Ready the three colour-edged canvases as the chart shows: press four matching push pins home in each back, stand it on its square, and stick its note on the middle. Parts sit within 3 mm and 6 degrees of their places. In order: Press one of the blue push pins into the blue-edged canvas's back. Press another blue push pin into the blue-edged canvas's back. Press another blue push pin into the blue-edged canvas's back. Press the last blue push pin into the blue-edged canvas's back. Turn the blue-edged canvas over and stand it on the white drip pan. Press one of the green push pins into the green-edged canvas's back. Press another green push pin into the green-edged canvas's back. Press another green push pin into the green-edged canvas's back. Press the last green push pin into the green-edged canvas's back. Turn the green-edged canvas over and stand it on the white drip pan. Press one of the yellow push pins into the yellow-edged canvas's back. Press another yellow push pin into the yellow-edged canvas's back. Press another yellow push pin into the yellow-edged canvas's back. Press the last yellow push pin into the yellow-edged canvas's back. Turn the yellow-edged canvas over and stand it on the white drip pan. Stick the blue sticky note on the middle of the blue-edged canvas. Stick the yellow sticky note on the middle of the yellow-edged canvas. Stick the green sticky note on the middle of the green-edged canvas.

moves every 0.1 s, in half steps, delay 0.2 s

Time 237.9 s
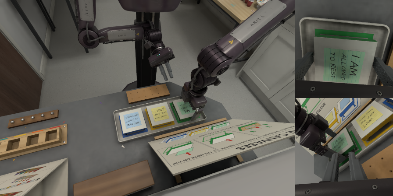C556 R524630363534543416420560498017e429606408 L545650336500600500528500404110e598536364

L499498502
hold
hold
hold
hold
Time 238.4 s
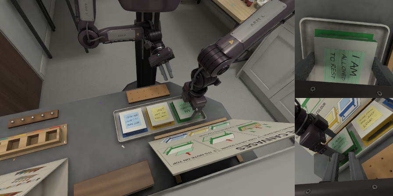C556 R524630363534543416420560498017e429606408 L545650336500600500528500404099e598536364

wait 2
L499494502
L498474504
L498454504
L500450504
L501458507
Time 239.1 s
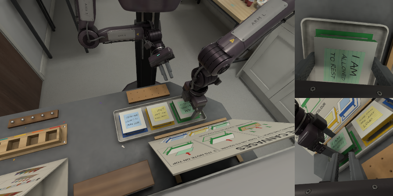C556 R524630363534543416420560498017e429606408 L545647336500600500528500404098e599535365

L499476506
hold
hold
hold
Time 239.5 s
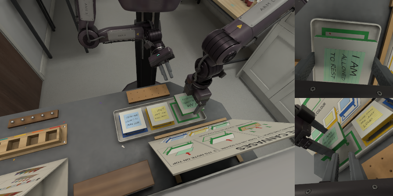C556 R524630363534543416420560498017e429606408 L546639337500600500528500404098e601531367

hold
L497516501
L496532500
L496538500
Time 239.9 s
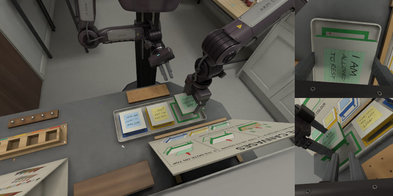C556 R524630363534543416420560498017e429606408 L546639337500600500528500404098e601531367

L497536501e483516488
L497528501
L497518501498502499500
L499508502
